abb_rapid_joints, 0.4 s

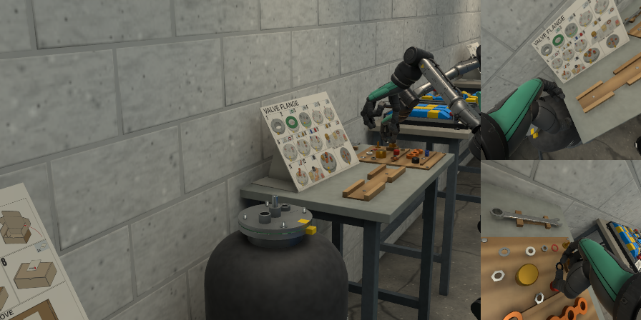R joints 112 20 -124 84 -112 66 -78, 614 -101 43, 1 0 -100, 88 -48 0, 6, tips 18 31 107, 18 61 108, 6 43 65, -9 40 58, -21 40 53. L joints 135 114 -96 137 81 -90 31, 339 400 231, 0 -1 -100, -99 -17 1, 44, tips 15 -17 125, 24 -76 125, 6 -77 125, -10 -40 66, -22 -39 60. Torso joints 252. Base. Camera -531 1824 567, 69 -67 -26, -70 -71 -3
T_ROB_R: MoveAbsJ [111.7,19.7,-123.7,83.9,-112.2,66.2,-77.5], vmax, fine, tool0;
T_ROB_R: g_MoveTo 5.8;
T_ROB_R: Set_thumb [17.8,31.4,106.5];
T_ROB_R: Set_index [18.4,61.2,108.4];
T_ROB_R: Set_middle [6.3,43.3,65.2];
T_ROB_R: Set_ring [-9.5,40.3,58.5];
T_ROB_R: Set_little [-21.1,40.0,52.8];
T_ROB_L: MoveAbsJ [135.0,113.9,-96.1,137.1,81.3,-89.9,31.4], vmax, fine, tool0;
T_ROB_L: g_MoveTo 44.2;
T_ROB_L: Set_thumb [15.1,-17.2,124.5];
T_ROB_L: Set_index [23.8,-76.1,125.4];
T_ROB_L: Set_middle [6.4,-76.7,125.4];
T_ROB_L: Set_ring [-9.6,-40.4,66.4];
T_ROB_L: Set_little [-21.7,-39.5,59.6];
Set_torso [252.4];
Set_base [0.0,0.0,0.0];

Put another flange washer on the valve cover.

T_ROB_R: MoveAbsJ [121.1,33.3,-125.1,104.8,-111.5,77.0,-66.0], vmax, fine, tool0;
T_ROB_R: g_MoveTo 0.0;
T_ROB_R: Set_thumb [18.3,35.2,105.0];
T_ROB_R: Set_index [19.1,55.8,106.2];
T_ROB_R: Set_middle [6.3,44.3,63.2];
T_ROB_R: Set_ring [-10.5,41.3,56.5];
T_ROB_R: Set_little [-21.2,41.0,50.8];
T_ROB_L: MoveAbsJ [135.1,114.0,-96.3,137.1,81.2,-89.8,31.4], vmax, fine, tool0;
T_ROB_L: g_MoveTo 44.1;
T_ROB_L: Set_thumb [15.1,-17.3,124.5];
T_ROB_L: Set_ring [-9.6,-40.4,66.5];
T_ROB_L: Set_little [-21.3,-39.5,58.9];
